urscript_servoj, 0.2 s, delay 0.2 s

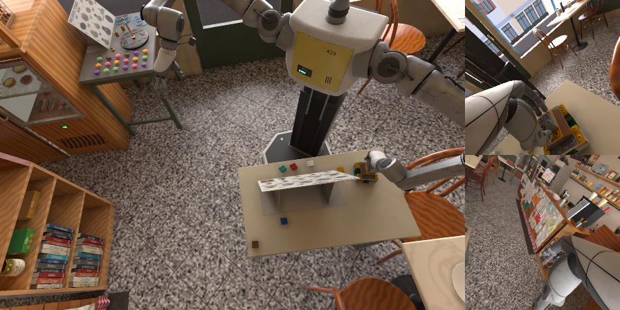R joints 56 112 -48 112 -81 56 -157, 503 -438 555, 0 0 -100, 100 0 0, 104, tips 9 -10 133, 25 112 135, 6 113 135, -11 113 131. L joints 38 86 -107 112 -77 44 44, 151 396 110, 0 0 -100, 86 51 0, 36, tips 14 -23 134, 25 -76 135, 7 -76 135, -11 -46 64. Torso joints 863. Base. Camera 886 225 1268, -32 -34 -88, -58 81 -11
servoj([0.9787, 1.9617, -0.8327, 1.9501, -1.4207, 0.9829, -2.7392]) # right
rq_move(0) # right
set_thumb([0.009, -0.010, 0.133]) # right
set_index([0.025, 0.112, 0.135]) # right
set_middle([0.006, 0.113, 0.135]) # right
set_ring([-0.011, 0.113, 0.131]) # right
servoj([0.6684, 1.5071, -1.8760, 1.9603, -1.3446, 0.7596, 0.7598]) # left
rq_move(166) # left
set_thumb([0.014, -0.023, 0.134]) # left
set_index([0.025, -0.076, 0.135]) # left
set_middle([0.007, -0.076, 0.135]) # left
set_ring([-0.011, -0.046, 0.064]) # left
set_torso([0.863])
set_base([0.000, 0.000, 0.0000])

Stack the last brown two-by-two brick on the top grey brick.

servoj([0.9788, 1.9609, -0.8323, 1.9500, -1.4214, 0.9836, -2.7385]) # right
servoj([0.7135, 1.6129, -1.8561, 2.0693, -1.3501, 0.8215, 0.7837]) # left
set_thumb([0.014, -0.025, 0.134]) # left
set_middle([0.007, -0.076, 0.134]) # left
set_ring([-0.011, -0.044, 0.071]) # left
set_base([0.000, 0.000, -0.0001])
